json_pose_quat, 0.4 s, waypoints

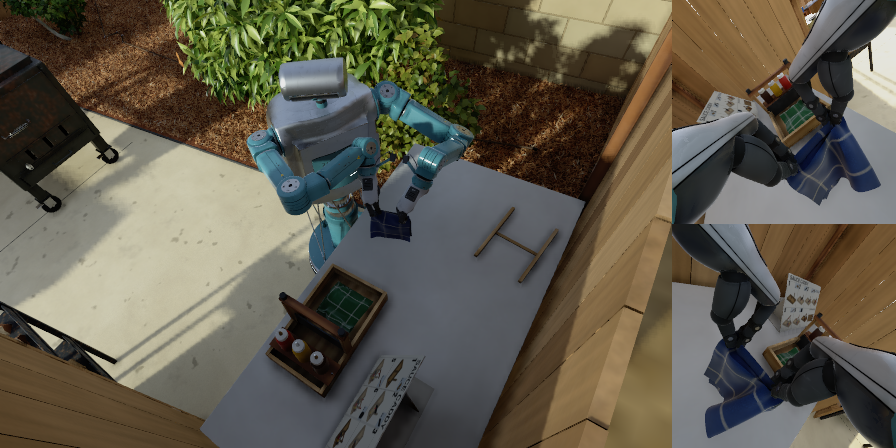R 411 26 224, 7 10 -99, 83 -55 1, 0, tips 15 42 124, 25 51 126, 8 54 124. L 480 93 225, -10 -7 -99, -52 85 -1, 0, tips 16 -39 124, 21 -51 126, 5 -50 123. Base. Camera 1185 -281 1330, -58 12 -81, 39 91 -15
{"right": {"position": [0.411, 0.026, 0.224], "rotation": [0.025, -0.880, -0.471, -0.055], "gripper": 0.000, "thumb": [0.015, 0.042, 0.124], "index": [0.025, 0.051, 0.126], "middle": [0.008, 0.054, 0.124]}, "left": {"position": [0.480, 0.093, 0.225], "rotation": [0.058, 0.271, -0.961, 0.020], "gripper": 0.000, "thumb": [0.016, -0.039, 0.124], "index": [0.021, -0.051, 0.126], "middle": [0.005, -0.050, 0.123]}, "base": [0.000, 0.000, 0.000]}

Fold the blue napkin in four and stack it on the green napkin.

{"right": {"position": [0.410, 0.026, 0.223], "rotation": [0.028, -0.878, -0.474, -0.053], "thumb": [0.020, 0.075, 0.108], "index": [0.018, 0.031, 0.117], "middle": [0.005, 0.041, 0.118]}, "left": {"position": [0.482, 0.094, 0.224], "rotation": [0.057, 0.273, -0.960, 0.018], "thumb": [0.019, -0.070, 0.109], "index": [0.018, -0.027, 0.114], "middle": [0.005, -0.046, 0.120]}, "base": [0.071, -0.070, -0.164]}
